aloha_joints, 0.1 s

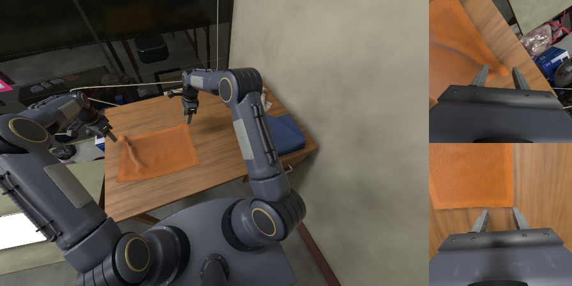R joints -15 61 -8 59 2 61 -84, 615 -47 880, -1 25 -97, 100 6 0, 54. L joints 10 51 -3 62 -19 64 133, 602 335 880, 0 0 -100, 68 73 0, 54. Torso joints 504. Base. Head -17 57. Camera 41 -20 1504, 51 -16 -84, -30 -96 0
[0.171, 0.887, -0.055, 1.082, -0.330, 1.118, 2.323, 0.49, -0.258, 1.068, -0.146, 1.037, 0.041, 1.068, -1.462, 0.49, 0.504, 0.000, 0.000, 0.000, -0.300, 1.001]

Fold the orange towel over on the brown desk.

[0.179, 0.879, -0.041, 1.113, -0.346, 1.100, 2.250, 0.51, -0.280, 1.055, -0.157, 1.086, 0.029, 1.037, -1.444, 0.52, 0.504, 0.000, 0.000, 0.000, -0.300, 1.001]
